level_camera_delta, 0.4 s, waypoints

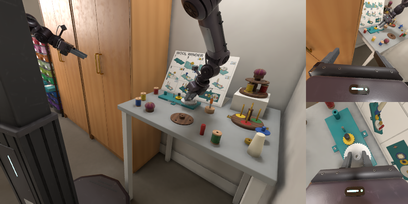R 219 307 776, -24 86 46, 88 0 47, 32. L -399 120 897, 84 49 22, 30 -8 -95, 110. Base. Camera 347, 2 40 92, 100 -5 0

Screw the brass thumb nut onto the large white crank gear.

R505472481496503498513 L500500500 B500500500
